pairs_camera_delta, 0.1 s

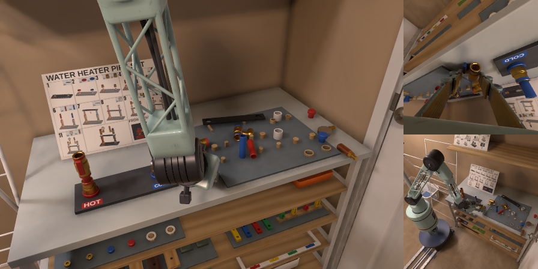R 0 113 884, 13 18 97, -94 -28 17, 53. Base. Camera 623, -4 -83 -55

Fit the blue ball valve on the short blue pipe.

position x=-2 y=-17 z=-10 rotation rx=-1.0 ry=-0.3 rz=+0.9 grip=-12 | base forward=+0 left=+0 turn_left=+0.0
